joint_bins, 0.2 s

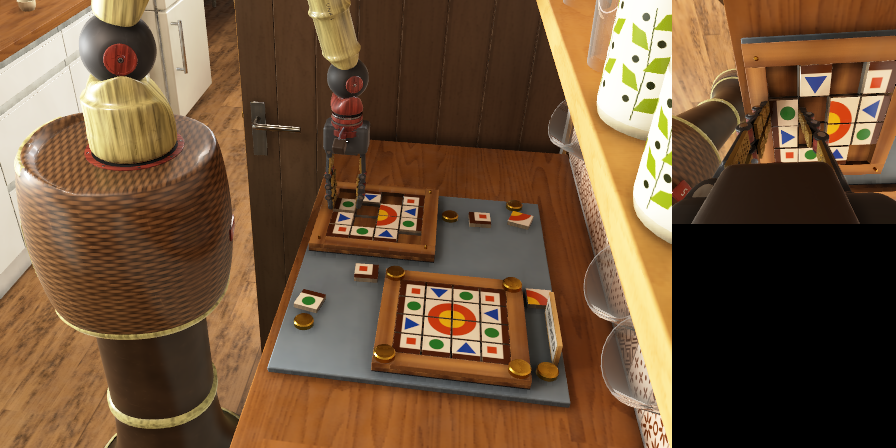R joints -17 14 48 102 0 16 -63, 437 126 56, 0 0 -100, 98 -18 0, 45. Torso joints 417. Base. Camera 385 -1160 843, 2 83 -55, 100 -2 0

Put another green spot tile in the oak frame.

128 128 128 128 127 128 129 116 128 128 128 128
